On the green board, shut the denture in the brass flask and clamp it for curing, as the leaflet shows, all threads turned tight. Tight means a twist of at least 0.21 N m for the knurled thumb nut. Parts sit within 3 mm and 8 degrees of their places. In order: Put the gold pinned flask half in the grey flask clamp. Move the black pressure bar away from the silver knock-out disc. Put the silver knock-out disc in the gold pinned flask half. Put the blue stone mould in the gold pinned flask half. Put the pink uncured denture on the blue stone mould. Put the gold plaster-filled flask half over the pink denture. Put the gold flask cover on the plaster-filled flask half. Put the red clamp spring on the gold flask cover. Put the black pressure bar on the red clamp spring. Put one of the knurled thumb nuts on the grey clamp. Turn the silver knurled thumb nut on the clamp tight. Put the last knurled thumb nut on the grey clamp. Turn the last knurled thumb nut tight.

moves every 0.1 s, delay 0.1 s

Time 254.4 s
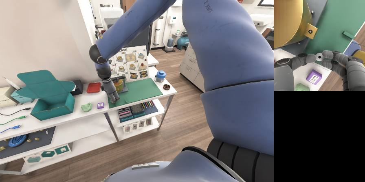C545 R452633362500600500568500427015t500480659i515517660m485517660e541482369

R499475500500474500500e503479487
R498471502500464500500m500490495e503476484
R498470504500459500500t500512493i500490495e502475483
R497471507500458500500e501476483
R496472510500458500500e499477483
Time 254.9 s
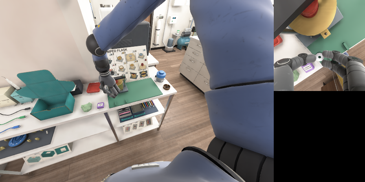C545 R452620364500600500597500476015t500480659i515517660m485517661e542468360

R495474512500458500500e497479483
R494475514500458500500
R494476517500458500500
R493478519500458500500
R492479521501458500500e488484483
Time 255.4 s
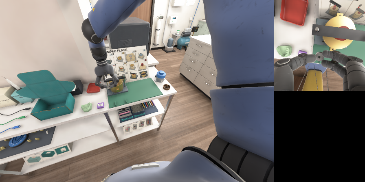C545 R449608371500600499589500545015t500480659i515517660m485517661e541459352

R492480522501458500500e485485482
R492479522501458500500e485487483
R492480522500460500500e485489485
R494486518500467500500e489495493
R496496510501478500500e498505506
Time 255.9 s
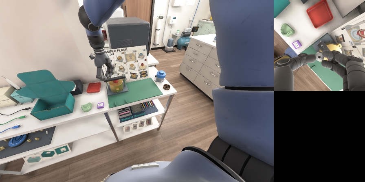C545 R446597384500600499531501595015t500480659i515517660m485517660e534451343

R498501504501488500500e503510511
R499501500
hold
R499499497500500500500
hold
